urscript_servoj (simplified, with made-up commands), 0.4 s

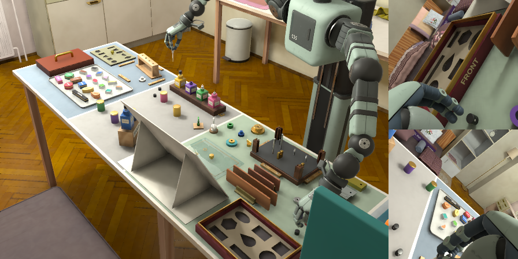R joints 155 38 -14 113 3 10 -36, 508 -406 203, 11 -2 -99, 99 -11 11, 3, tips 13 30 105, 20 43 106, 5 49 105, -8 35 50. L joints 102 53 -8 52 -28 -19 -37, 512 597 48, 0 0 -100, -100 -2 0, 26, tips 13 -20 105, 20 -58 105, 5 -59 105, -8 -34 55. Torso joints 743. Base. Camera 1170 1243 942, -35 -75 -56, -91 42 0
right: servoj([2.7015, 0.6689, -0.2527, 1.9769, 0.0516, 0.1717, -0.6218])
right: rq_move(245)
right: set_thumb([0.013, 0.030, 0.105])
right: set_index([0.020, 0.043, 0.106])
right: set_middle([0.005, 0.049, 0.105])
right: set_ring([-0.008, 0.035, 0.050])
left: servoj([1.7886, 0.9287, -0.1363, 0.9081, -0.4910, -0.3255, -0.6512])
left: rq_move(173)
left: set_thumb([0.013, -0.020, 0.105])
left: set_index([0.020, -0.058, 0.105])
left: set_middle([0.005, -0.059, 0.105])
left: set_ring([-0.008, -0.034, 0.055])
set_torso([0.743])
set_base([0.000, 0.000, 0.0000])

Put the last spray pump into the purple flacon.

right: servoj([2.6589, 0.5322, -0.0950, 2.2201, 0.1457, 0.3903, -0.4227])
right: rq_move(255)
right: set_thumb([0.013, 0.036, 0.103])
right: set_index([0.019, 0.041, 0.105])
right: set_middle([0.005, 0.044, 0.104])
left: servoj([1.7881, 0.9279, -0.1359, 0.9076, -0.4903, -0.3260, -0.6507])
set_base([0.000, 0.000, 0.0003])
